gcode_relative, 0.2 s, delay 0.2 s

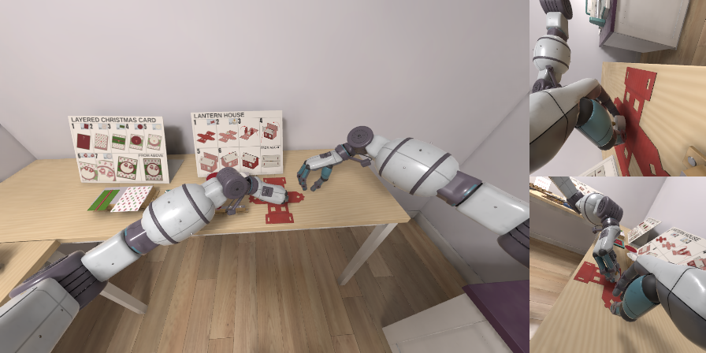R 734 -213 69, -12 20 -97, 20 97 17, 14, tips 21 41 153, 29 75 154, 6 75 155. L 733 -82 28, 67 -26 -70, 33 94 -3, 17, tips 22 -33 153, 23 -84 154, 9 -56 78. Base. Head -3 41. Camera 227 -5 577, 75 -4 -66, -5 -100 0

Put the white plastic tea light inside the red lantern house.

T1 G91 G1 X0.0 Y0.0 Z0.0 A0.0 B0.0 C0.0 S14.1
T2 G91 G1 X-0.1 Y0.0 Z-0.5 A0.0 B0.0 C0.0 S1.2
